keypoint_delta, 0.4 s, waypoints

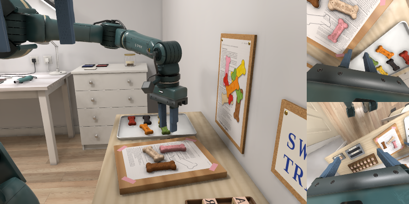R -138 6 288, 0 100 0, 22 0 98, 110. L 38 269 627, 1 100 1, -61 0 79, 35. Base. Camera 322, -1 30 95, 100 2 0

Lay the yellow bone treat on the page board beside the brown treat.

R500500500 L491500601479500470517500526 B501500500
